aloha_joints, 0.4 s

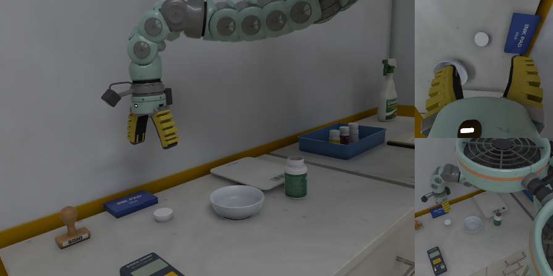R joints -89 20 20 8 18 -33 -48, 472 403 178, 0 1 -100, 97 25 1, 67. Torso joints 804. Camera -140 748 350, 76 -61 -24, -64 -77 -7
[-1.558, 0.355, 0.347, 0.142, 0.321, -0.573, -0.845, 0.77, 0.804]

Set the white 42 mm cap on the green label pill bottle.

[-1.561, 0.354, 0.352, 0.147, 0.327, -0.579, -0.843, 0.76, 0.763]
